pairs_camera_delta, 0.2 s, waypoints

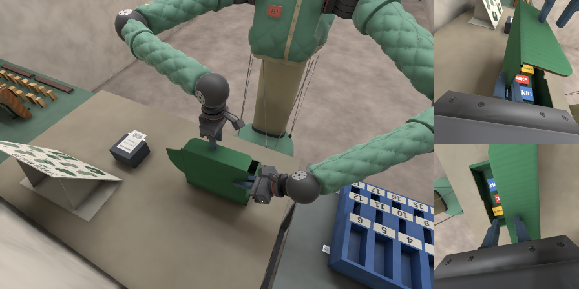R -3 -8 702, 4 63 78, -41 72 -56, 31. L 71 124 702, -77 4 64, 42 -71 56, 7. Base. Camera 781, -3 -63 -77

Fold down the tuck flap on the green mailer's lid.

R: position x=-4 y=+29 z=+18 rotation rx=+0.7 ry=+0.1 rz=+0.0 grip=-1 | L: position x=+1 y=+4 z=+1 rotation rx=+0.5 ry=-0.2 rz=-1.2 grip=-7 | base forward=+0 left=+0 turn_left=+0.0
